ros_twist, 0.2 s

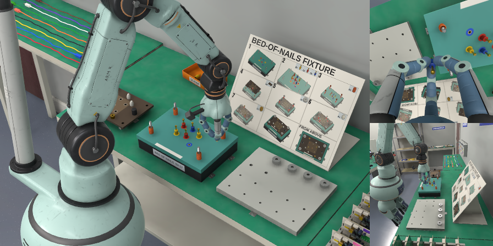R 342 -132 948, 0 -1 -100, 71 70 -1, 7, tips 0 -10 146, 11 6 146, -11 6 146. Base. Camera -673 -949 2081, 56 52 -64, 65 -76 -5

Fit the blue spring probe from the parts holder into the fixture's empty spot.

twist: {linear: {x: -0.030, y: 0.269, z: -0.006}, angular: {x: 0.01, y: -0.01, z: -0.56}}
gripper: {position: 0.000}
thumb: {thumb_x: 0.000, thumb_y: 0.000, thumb_z: 0.000}
index: {index_x: 0.000, index_y: 0.000, index_z: 0.000}
middle: {middle_x: 0.000, middle_y: 0.000, middle_z: 0.000}
cmd_vel: {linear: {x: 0.000, y: 0.000}, angular: {z: 0.00}}
